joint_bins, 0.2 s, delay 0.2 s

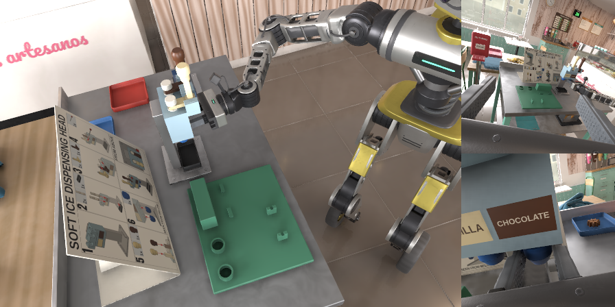R joints 2 70 -13 113 -18 -54 -92, 523 -488 128, 88 -47 -8, -47 -88 1, 34. L joints 32 54 40 112 -63 88 -8, 348 337 395, 59 -80 -7, -80 -60 8, 110. Torso joints 391. Camera 895 131 833, -41 -48 -78, -66 75 -11

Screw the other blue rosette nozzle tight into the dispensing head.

92 143 155 124 118 159 153 0 128 128 128 128 128 128 128 255 128
